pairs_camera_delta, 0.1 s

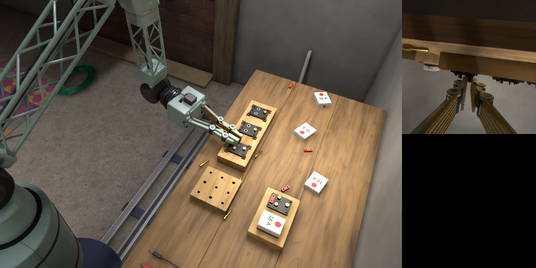R 109 11 1075, 80 52 -29, 59 -61 53, 9. Base. Camera 886, 0 -66 -75

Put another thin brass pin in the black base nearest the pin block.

position x=+0 y=+0 z=+0 grip=+10 | base forward=+0 left=+0 turn_left=+0.0
